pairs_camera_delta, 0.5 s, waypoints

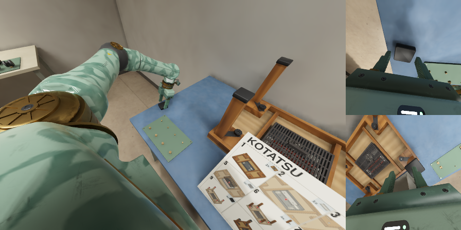R 582 183 95, 18 55 82, 22 79 -58, 45. L -64 -76 740, -26 73 63, 47 67 -57, 65. Base. Head 48 50. Camera 547, 0 -64 -77

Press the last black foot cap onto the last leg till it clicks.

R: position x=+0 y=+0 z=+0 | L: position x=+0 y=+10 z=+10 rotation rx=+0.5 ry=+0.0 rz=+0.0 | base forward=+0 left=+0 turn_left=+0.0
